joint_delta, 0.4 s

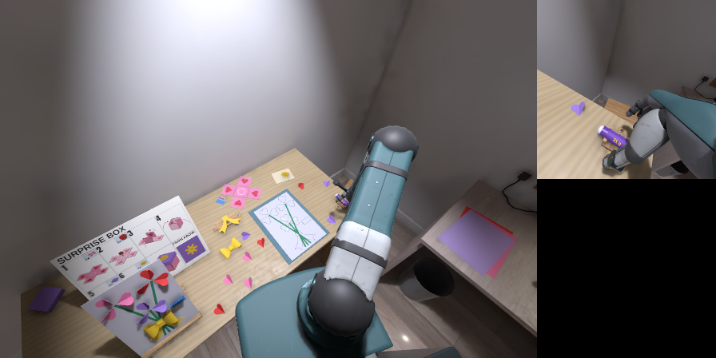R joints 43 63 104 -28 32, 499 -369 89, 32 14 -94, 38 -93 -1, 54, tips 15 -1 124, 15 94 127, 6 43 74. Torso joints 818. Base. Camera 13 151 962, 61 -17 -78, -28 -96 0

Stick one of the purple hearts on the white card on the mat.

R405458582558469473t500521500i500484499m500500500 B500500500
